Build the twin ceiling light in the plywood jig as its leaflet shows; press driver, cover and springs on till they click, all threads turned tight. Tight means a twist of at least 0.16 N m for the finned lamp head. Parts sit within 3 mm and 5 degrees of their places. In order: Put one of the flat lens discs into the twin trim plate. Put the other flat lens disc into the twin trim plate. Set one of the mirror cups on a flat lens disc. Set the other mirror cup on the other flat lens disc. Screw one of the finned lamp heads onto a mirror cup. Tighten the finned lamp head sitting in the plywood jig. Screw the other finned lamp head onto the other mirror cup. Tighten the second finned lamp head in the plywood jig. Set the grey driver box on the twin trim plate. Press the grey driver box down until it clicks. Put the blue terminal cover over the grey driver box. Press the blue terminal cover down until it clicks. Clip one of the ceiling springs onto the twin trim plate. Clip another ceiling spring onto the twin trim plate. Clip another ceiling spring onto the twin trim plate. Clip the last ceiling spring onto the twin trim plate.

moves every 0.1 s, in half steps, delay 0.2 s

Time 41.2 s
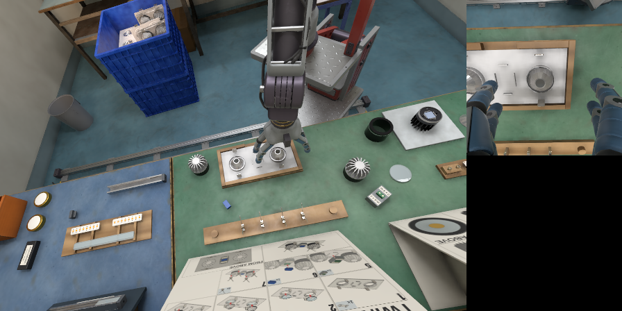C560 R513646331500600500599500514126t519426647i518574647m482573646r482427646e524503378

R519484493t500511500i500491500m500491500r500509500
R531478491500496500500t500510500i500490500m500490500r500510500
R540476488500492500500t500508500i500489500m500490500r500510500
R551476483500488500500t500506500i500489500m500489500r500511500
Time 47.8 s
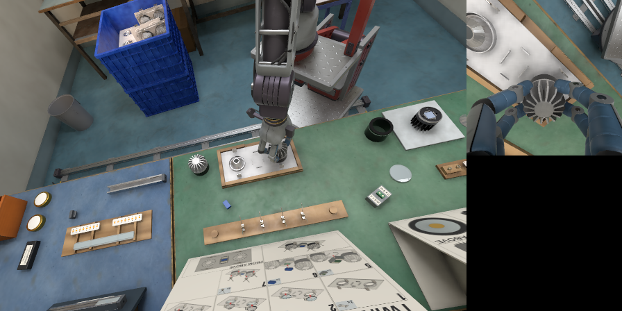C560 R510649335502600498561500579028t518478644i518521644m482529646r482470646e521503378

R501506502500516500500
R503506501500536500500
R503508501500568500500
R505506502501596502500
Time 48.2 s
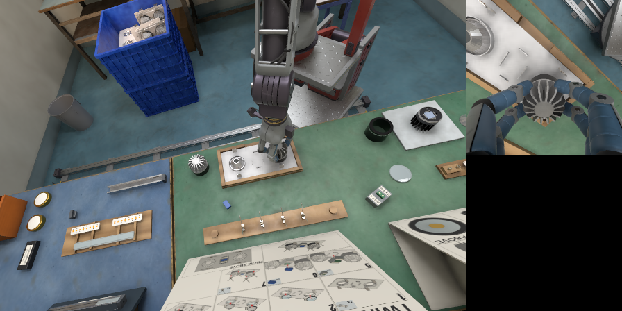C560 R510649335502600497571500571028t518478644i518521644m482529646r482470646e521503379

R505506502501610502500
R506506500500612500500t500525489i499464482m499453474r499547475
R506506500500612500500
R506506498501612502500
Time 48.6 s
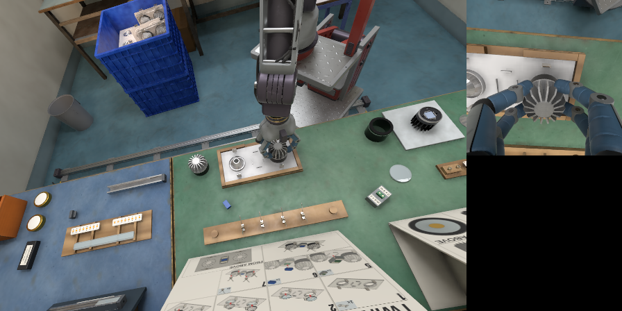C560 R511649335500600497600500504028t518478644i518521644m482529646r482470646e522503379

R505506496501612502500
R503506497500612500500
R502506495500612500500
R502506495501612502500
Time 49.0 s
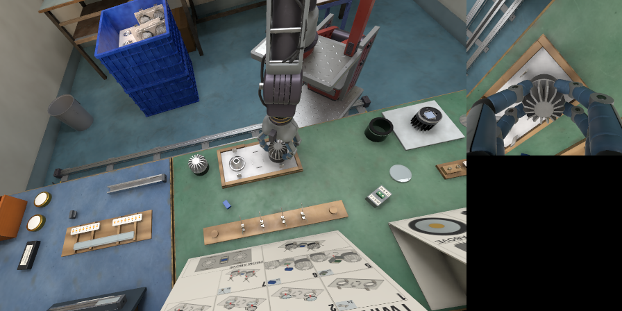C560 R512649335498600497571500429028t519478644i518521644m482529646r482470646e523503378

R501506496501612502500
R500506494500612500500
R498504494500614500500
R496504495500614500500
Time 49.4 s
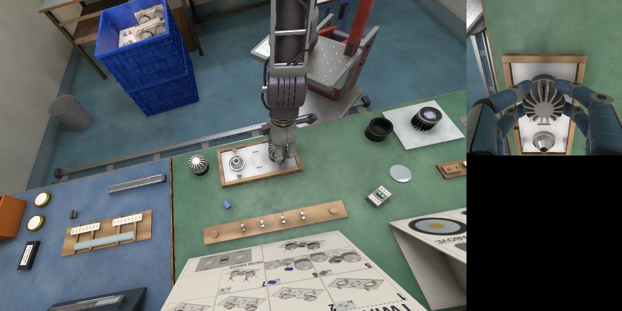C560 R513649334497600500496500400028t519478644i518521644m482529646r482470646e524504377

R497504497500612500500
R495504498502612499500
R495504498502612499500
R494504500501612502500
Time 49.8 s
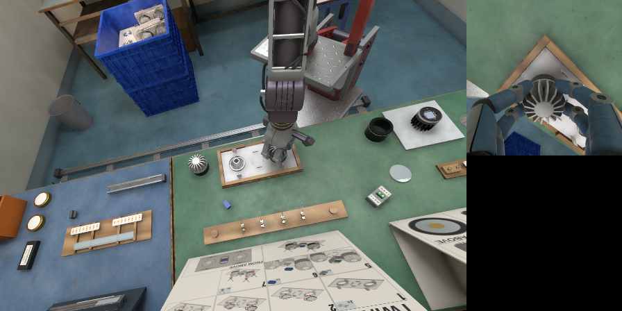C560 R512649333498600502424500435028t519478644i518521644m482529646r482470646e523505376

R494504500501612502500i499465482m499453474r499547474
R494504502500612500500
R494504502500612500500
R495504504500612500500
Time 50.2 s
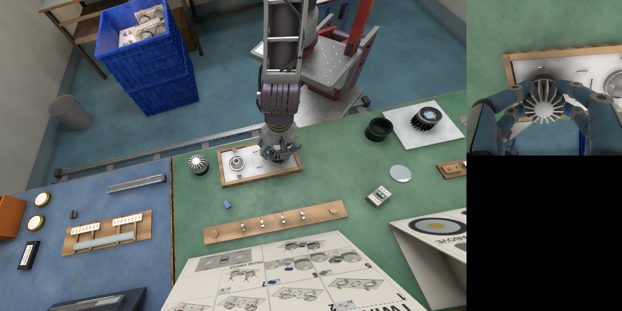C560 R511649332500600503401500512028t519478644i518521644m482529646r482470646e522505376

R496504506500614500500t500524489i499465482m499453474r499547474
R496502506500614500500i499465483m499453474r499547475
R498502505500612500500
R500502506500604500500
